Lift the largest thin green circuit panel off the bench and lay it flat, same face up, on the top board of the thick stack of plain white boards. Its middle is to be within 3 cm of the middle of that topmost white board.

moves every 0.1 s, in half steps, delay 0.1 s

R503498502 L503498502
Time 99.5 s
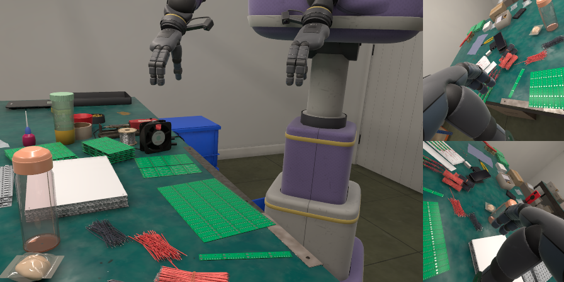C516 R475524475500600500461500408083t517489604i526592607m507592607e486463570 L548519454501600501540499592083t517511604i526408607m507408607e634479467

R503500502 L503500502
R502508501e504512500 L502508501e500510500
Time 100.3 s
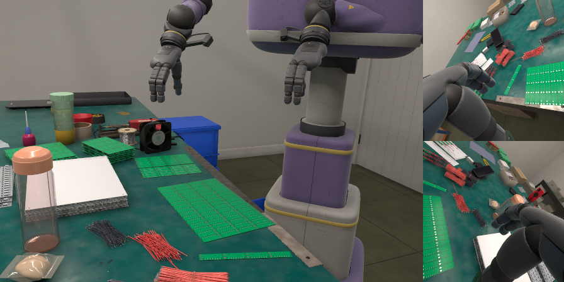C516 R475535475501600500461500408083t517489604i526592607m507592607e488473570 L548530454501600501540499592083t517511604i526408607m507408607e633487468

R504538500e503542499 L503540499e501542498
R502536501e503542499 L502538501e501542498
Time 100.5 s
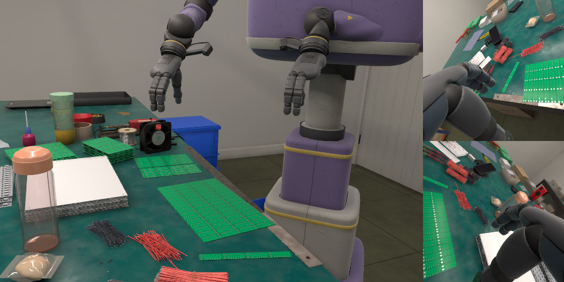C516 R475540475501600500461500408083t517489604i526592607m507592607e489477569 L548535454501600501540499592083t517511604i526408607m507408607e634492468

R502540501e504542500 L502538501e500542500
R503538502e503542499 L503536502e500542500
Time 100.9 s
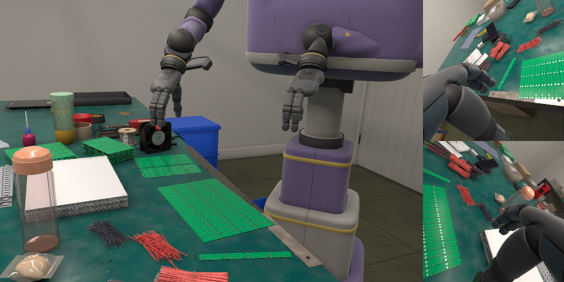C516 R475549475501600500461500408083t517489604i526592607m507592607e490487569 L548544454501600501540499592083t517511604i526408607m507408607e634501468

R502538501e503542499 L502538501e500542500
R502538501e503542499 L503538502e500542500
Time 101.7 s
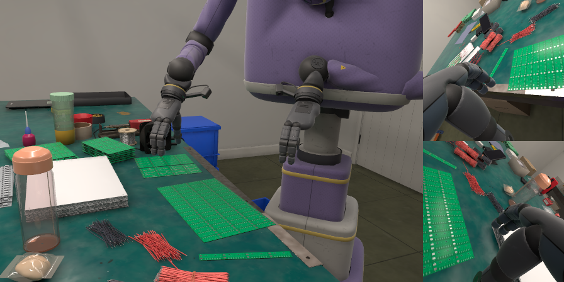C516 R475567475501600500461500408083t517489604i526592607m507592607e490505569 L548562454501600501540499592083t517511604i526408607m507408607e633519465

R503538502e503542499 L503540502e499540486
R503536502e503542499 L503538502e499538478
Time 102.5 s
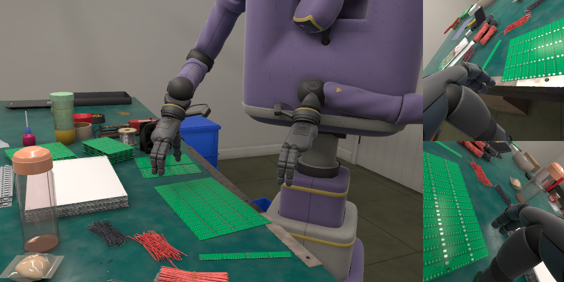C516 R475578475500600500461500408083t517489604i526592607m507592607e491519570 L548573454501600501540499592083t517511604i526408607m507408607e632532456

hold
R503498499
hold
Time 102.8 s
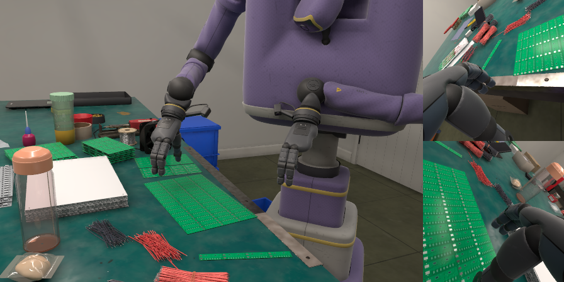C516 R475579475500600500461500408083t517489604i526592607m507592607e491519570 L548574454501600501540499592083t517511604i526408607m507408607e632532456

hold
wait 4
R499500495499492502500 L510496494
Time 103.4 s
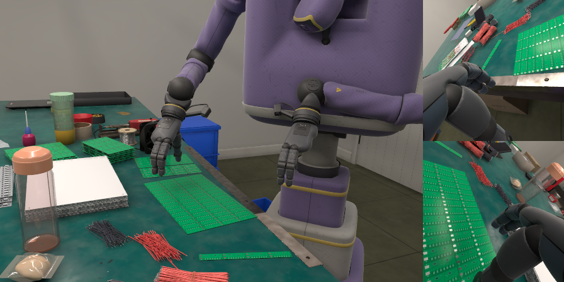C516 R475579475501600500461500408083t517489604i526592607m507592607e491519570 L548574454501600501540499592083t517511604i526408607m507408607e632532456

R495502485500484504500 L521494484
R488504472499470509500 L536492470
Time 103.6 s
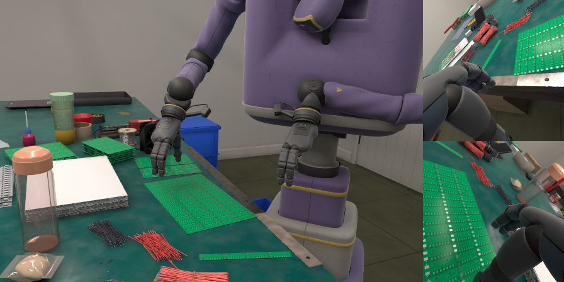C516 R475579475500600500463500407083t517489604i526592607m507592607e490519569 L549573454501600501540499592083t517511604i526408607m507408607e632532456

R483506462497458512500 L549492459
R478506455496450514500 L561490450e564484465
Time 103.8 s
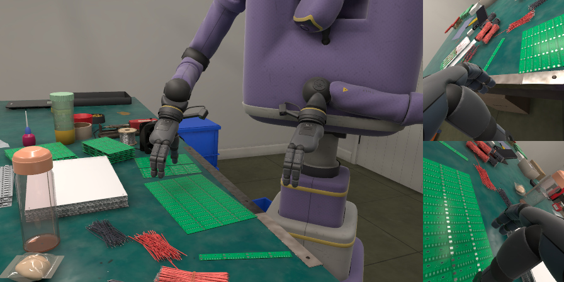C516 R474580472497600500473499404083t517489604i526592607m507592607e485518567 L552573450501600501540499592083t517511604i526408607m507408607e636531454

R476508449498444515500 L567488444e570478462
R475510451498444515500 L571488442e573474466
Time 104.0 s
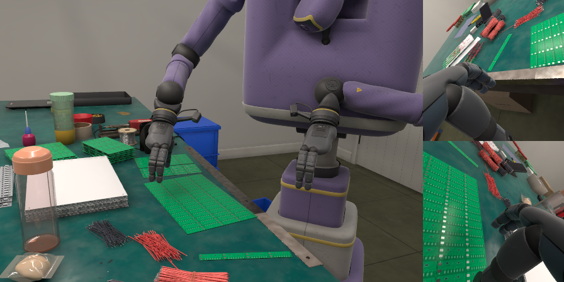C516 R471581467492600497491497400083t517489604i526592607m507592607e477515562 L558572445501600501540499592083t517511604i526408607m507408607e643530450

R477510456499448513500 L570488443e574472469
R483514469498456511500 L563488446e564472473
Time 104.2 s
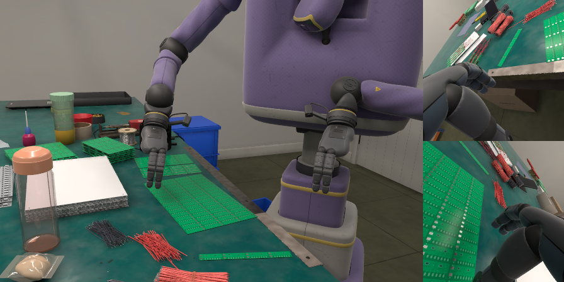C516 R468582461487599494513496401083t517489604i526592607m507592607e468511554 L566571439501600501540499592083t517511604i526408607m507408607e651527447

R487520479497466510500 L557490454e556472479
R494524487499480506500 L541492468e540478486
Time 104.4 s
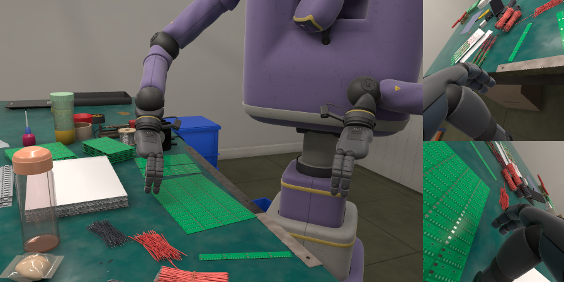C516 R465584457484598492530497405083t517489604i526592607m507592607e463507548 L573570432501600501540499592083t517511604i526408607m507408607e658524443

R499524495501490503500 L526494483
R503522499500496500500 L512496491
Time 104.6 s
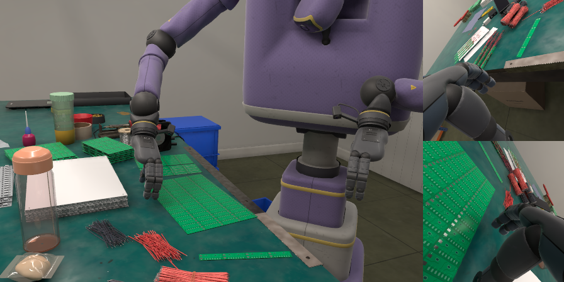C516 R464586456482598490537497407083t517489604i526592607m507592607e462507544 L577569429501600501540499592083t517511604i526408607m507408607e663521442

R503518502
R503510502
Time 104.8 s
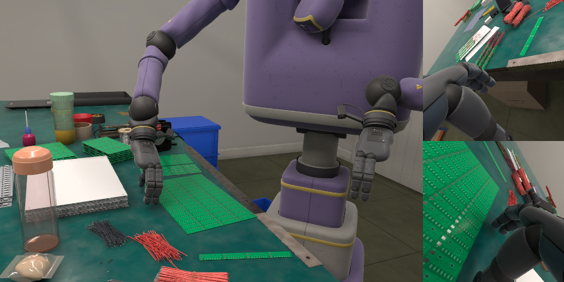C516 R464589455482598489539497408083t517489604i526592607m507592607e462507542 L579569427501600501540499592083t517511604i526408607m507408607e664520441

R502504501
R502502501
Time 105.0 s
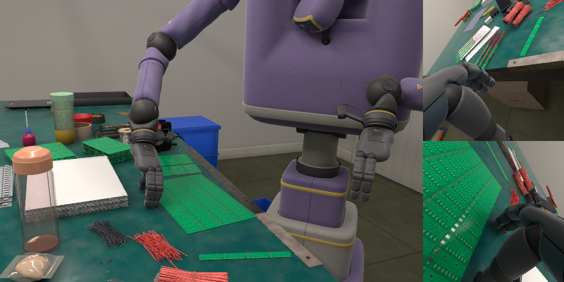C516 R464591455482598489539497408083t517489604i526592607m507592607e462508542 L579569427501600501540499592083t517511604i526408607m507408607e664520441

hold
hold
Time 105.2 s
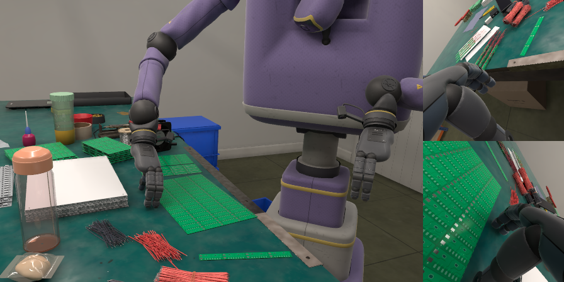C516 R464591455482598489539497408083t517489604i526592606m507592606e462508542 L579569427501600501540499592083t517511604i526408607m507408607e664520441

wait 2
L503496502
hold
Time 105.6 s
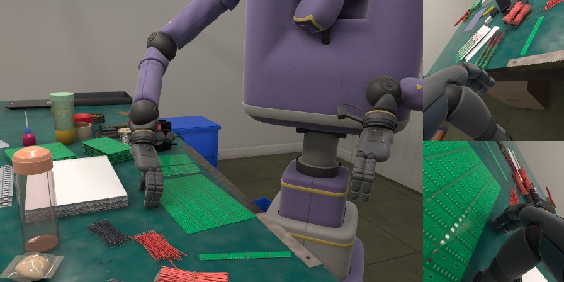C516 R464591455482598489539496408083t517489604i526592606m507592606e462508542 L579569427501600501540499592083t517511604i526408607m507408607e664520441

hold
hold
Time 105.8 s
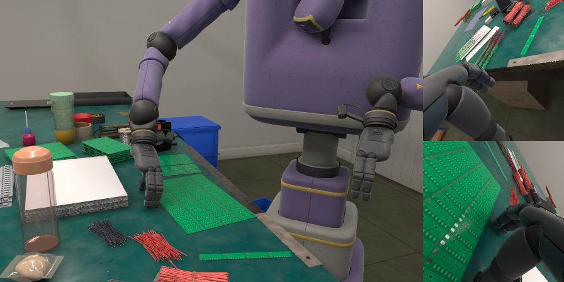C516 R464591455482598489539496408083t517489604i526592606m507592606e462508542 L579569427501600501540499592083t517511604i526408607m507408607e664520441

R502506501
R502510501
hold
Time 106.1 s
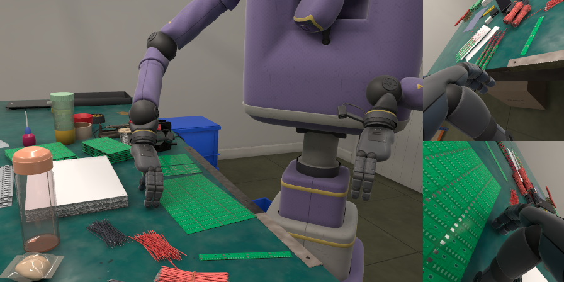C516 R464591455483598488539496408083t517489604i526592606m507592606e462508542 L579569427501600501540499592083t517511604i526408607m507408607e664520441

Ri500501500
hold
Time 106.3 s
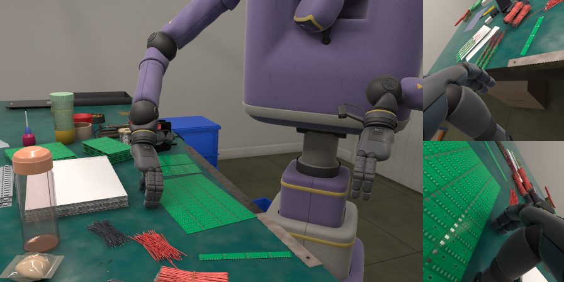C516 R464591455483598488539495408083t517488604i526592606m507592606e462508542 L579569427501600501540499592083t517511604i526408607m507408607e664520441

hold
R504510505
R509508505
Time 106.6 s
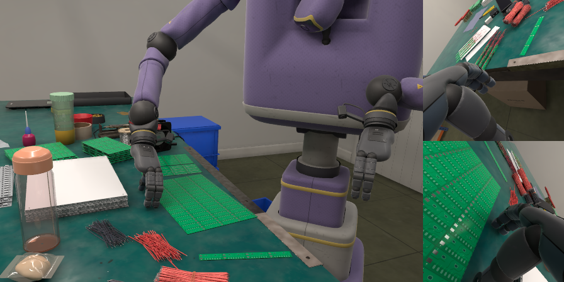C516 R464591455483598488539495408083t517488604i526592606m507592606e462508542 L579569427501600501540499592083t517511604i526408607m507408607e664520441

R518508508t500501500
R527508513
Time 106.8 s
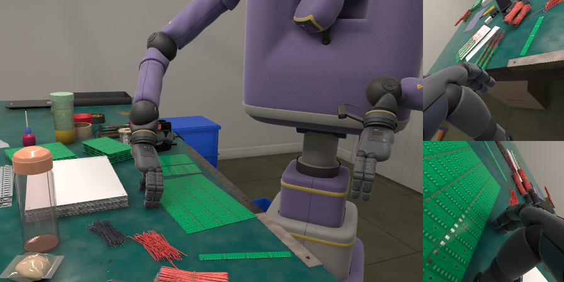C516 R465591455482598488539495408083t516488604i526592606m507592606e462508542 L579569427501600501540499592083t517511604i526408607m507408607e664520441

R535508520503502502500
R539508525t502501501
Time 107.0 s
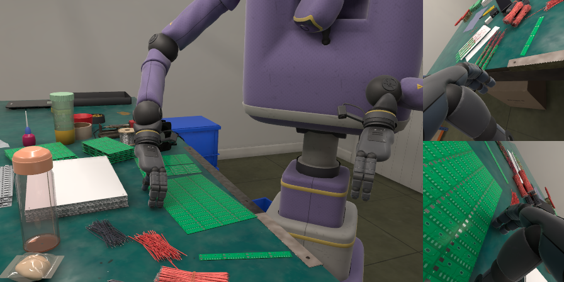C516 R467591456482598488539495408083t515489604i526593606m507593606e463509543 L579569427501600501540499592083t517511604i526408607m507408607e664520441

R544508528504502500500t503501501i500499501
R546508529504502500500t504501501i500498501
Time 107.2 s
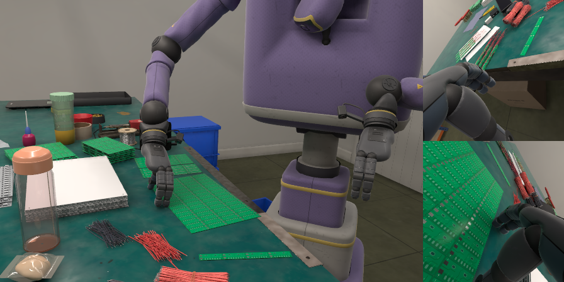C516 R471591458482598488538495407083t515489604i526594606m507594606e465511546 L579569427501600501540499592083t517511604i526408607m507408607e664520441

R545508530504504500500
R545508530t505501500i500497501
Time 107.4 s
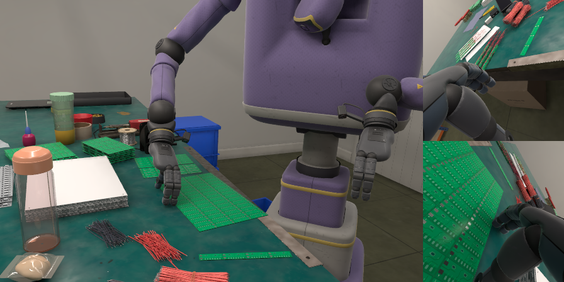C516 R475591460482598488537496407083t515489604i526594606m507594606e468512549 L579569427501600501540499592083t517511604i526408607m507408607e664520441

R546508531503502499500
R546508531503504499500i500496501
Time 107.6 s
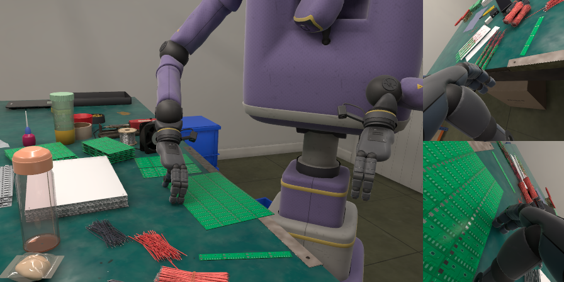C516 R478591462482598488536496407083t515489604i526594606m507594606e471514552 L579569427501600501540499592083t517511604i526408607m507408607e664520441

R543508529t506501500
R538508526503504502500t506501501i500496501
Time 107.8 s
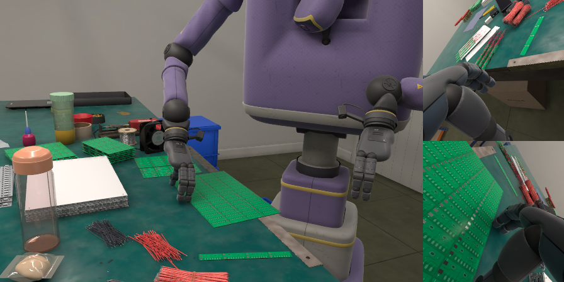C516 R484591465482598489534495406083t515489604i526594606m507594606e474515555 L579569427501600501540499592083t517511604i526408607m507408607e664520441

R529508521t506501501
R522510517t506501500i500495501
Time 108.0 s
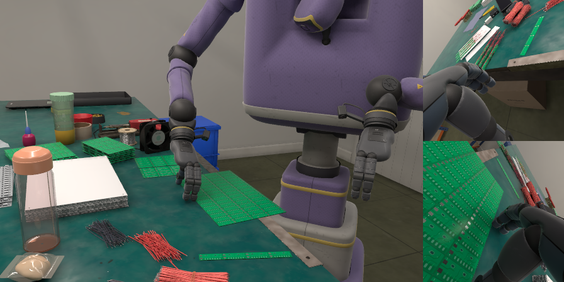C516 R486591466481598489533496406083t516489604i526593606m507593606e477517558 L579569427501600501540499592083t517511604i526408607m507408607e664520441

R514510512
Rt505502500
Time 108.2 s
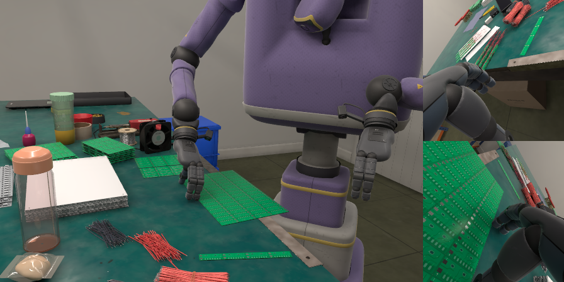C516 R488591467481598489533496406083t517489604i526593606m507593606e479517559 L579569427501600501540499592083t517511604i526408607m507408607e664520441

Rt506503501i500495502
Rt504503501
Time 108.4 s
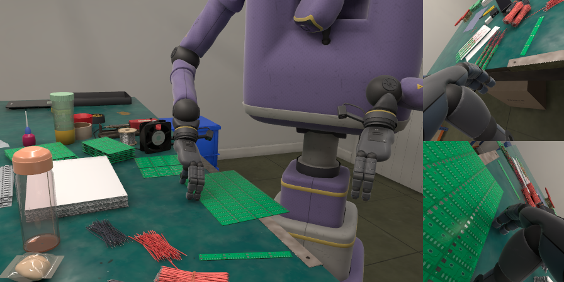C516 R488591467481598489533495406083t518489603i526593606m507593606e479517559 L579569427501600501540499592083t517511604i526408607m507408607e664520441

Rt503504501
Ri500494502
Rt503504501
hold
Rt505504500
R506508510t503507502i500492501m500497500
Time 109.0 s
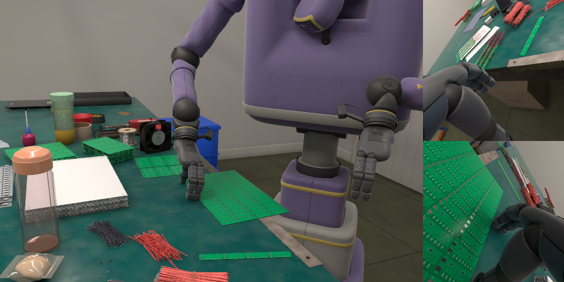C516 R488591467481598488533495406083t518490604i526593606m507593606e479517560 L579569427501600501540499592083t517511604i526408607m507408607e664520441

R504506509t499517503i500486500m500487500
R502500508t498517502i500487500
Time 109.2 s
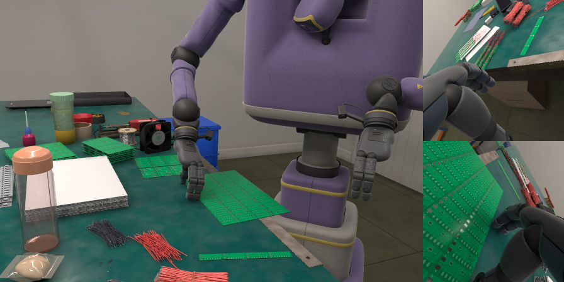C516 R488591467481598488533495406083t519490603i526593606m507593606e479517560 L579569427501600501540499592083t517511604i526408607m507408607e664520441

R501490510504496505500t499514501i500487500m500488500
R501480510503492511500t500510500i500488500m500488500
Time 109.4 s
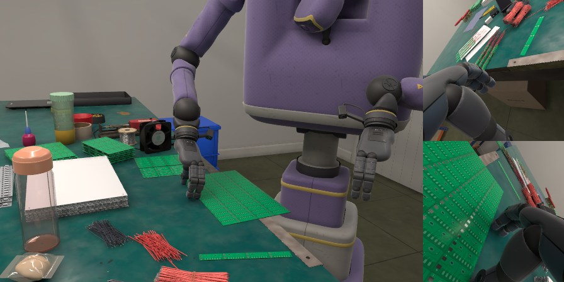C516 R489591468481598489533496406071t517498605i526585606m507585606e479517560 L579569427501600501540499592083t517511604i526408607m507408607e664520441

R512470516503484523500t500506500i500488500m500488500
R523466527504478533500t500508500i500488500m500488500
